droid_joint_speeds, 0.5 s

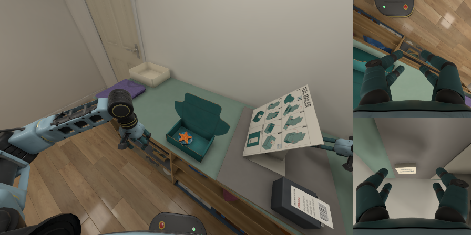R joints 59 83 -82 59 109 -32 -103, 495 -703 94, 58 -20 -79, 34 94 1, 94, tips 18 -55 131, 19 55 131, -19 55 131, -19 -55 131. L joints 63 57 -63 126 80 -101 -25, 382 194 170, 0 0 -100, 0 100 0, 34, tips 19 25 131, 19 -25 131, -19 -25 131, -19 25 131. Torso joints 764. Base. Camera 133 5 615, 68 6 -73, 9 -100 0

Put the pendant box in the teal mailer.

[0.00, -0.02, 0.00, -0.02, 0.01, -0.01, -0.02, 0.15, 0.000, 0.000, 0.000, 0.000, 0.000, 0.000, 0.000, 0.000, 0.000, 0.000, 0.000, 0.000, 0.00, 0.00, 0.00, 0.00, 0.00, 0.00, 0.00, 0.70, 0.000, 0.000, 0.000, 0.000, 0.000, 0.000, 0.000, 0.000, 0.000, 0.000, 0.000, 0.000, 0.000, 0.000, 0.000, 0.000]
